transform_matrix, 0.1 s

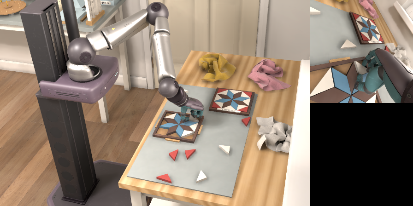R 506 45 21, -1 -1 -100, 70 72 -2, 14, tips 17 26 106, 17 67 108, 7 43 69, -10 41 61, -21 40 55. Base. Camera 891 -1338 1123, -30 76 -57, 94 32 -7
matrix: -0.717 0.697 -0.014 0.506 0.697 0.717 -0.015 0.045 0.000 -0.020 -1.000 0.021; gripper: 0.014; thumb: 0.017 0.026 0.106; index: 0.017 0.067 0.108; middle: 0.007 0.043 0.069; ring: -0.010 0.041 0.061; little: -0.021 0.040 0.055
base: 0.000 0.000 0.000

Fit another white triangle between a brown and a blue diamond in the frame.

matrix: -0.717 0.697 -0.014 0.504 0.697 0.717 -0.015 0.043 0.000 -0.020 -1.000 0.019; gripper: 0.012; thumb: 0.017 0.028 0.105; index: 0.018 0.065 0.107; middle: 0.007 0.043 0.068
